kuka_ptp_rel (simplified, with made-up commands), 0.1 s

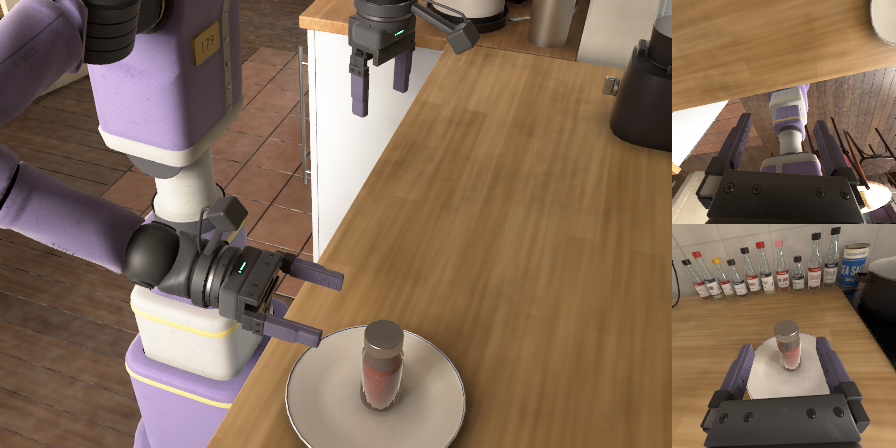R joints 73 94 -115 117 110 40 147, 368 -324 129, 99 9 -14, 9 -100 0, 68. L joints 101 6 -81 85 97 -100 -120, 338 -50 216, 0 0 -100, -35 -94 0, 68. Torso joints 435. Camera 550 -759 618, -28 72 -63, 93 36 0

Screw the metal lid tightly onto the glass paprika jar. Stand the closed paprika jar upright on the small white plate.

END
